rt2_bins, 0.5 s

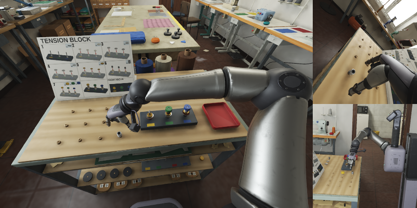R 398 98 78, 0 2 -100, 28 96 2, 54, tips 12 -7 104, 12 84 105, 5 36 62, -8 34 55. Base. Head -7 47. Camera 130 -10 471, 68 -8 -73, -12 -99 0

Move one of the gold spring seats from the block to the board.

0 159 61 141 130 140 113 183 129 142 118 129 114 120 128 128 128 128 128 128 128 128 128 128 128
